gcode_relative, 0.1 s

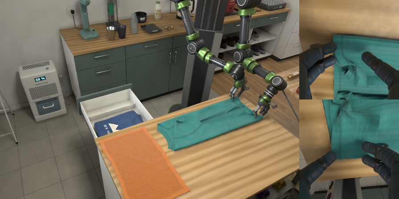R 311 277 846, 1 -3 -100, 65 -76 3, 39, tips 0 -29 146, 12 27 147, -12 27 147. L 475 420 847, 0 0 -100, 64 -77 0, 38, tips 0 28 145, 12 -27 147, -12 -27 147. Base. Camera 1818 -25 1901, -77 -17 -62, -23 97 2

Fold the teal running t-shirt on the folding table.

T1 G91 G1 X0.7 Y-0.2 Z-3.8 A-0.1 B-0.2 C-0.1 S38.6
T2 G91 G1 X0.1 Y0.7 Z-3.6 A0.0 B0.0 C0.0 S38.0
